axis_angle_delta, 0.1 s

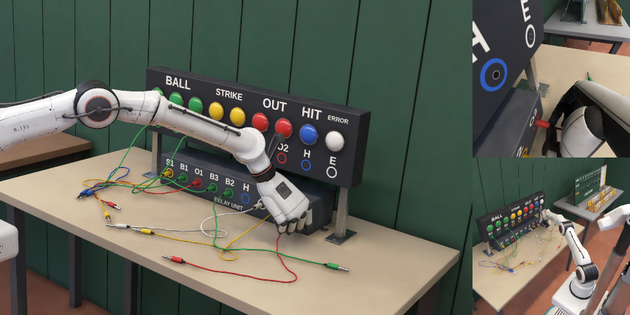R 822 -464 35, 49 24 -84, -2 -96 -28, 0, tips 23 53 153, 27 75 154, 9 62 97, -14 57 87, -30 57 78. Base. Camera -637 -1308 755, 77 56 -30, 60 -80 7

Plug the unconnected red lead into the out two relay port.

position: 1.2 0.0 0.2; rotation: -0.39 -0.37 0.84 0.5; thumb: 0.6 2.4 -1.3; index: 0.5 -2.2 -1.3; middle: 0.0 0.0 -0.4; ring: 0.0 0.1 -0.4; little: 0.0 0.1 -0.3
base: 0.0 0.0 0.0
